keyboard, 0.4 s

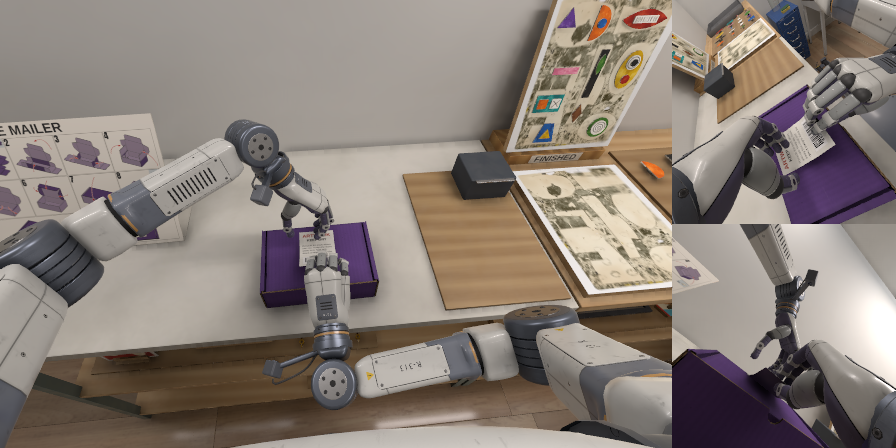R -35 546 327, -3 46 88, -12 -88 46, 0, tips 15 40 124, 21 54 125, 4 53 126, -13 50 121, -27 50 109. L -67 535 398, -16 98 -13, -98 -18 -11, 40, tips 15 -19 125, 21 -74 125, 4 -74 125, -12 -75 122, -27 -77 109. Base. Head -6 52. Camera 1502, 0 79 62, 100 0 0

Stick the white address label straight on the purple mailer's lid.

R> f5 s1 L> d1 f18 w1
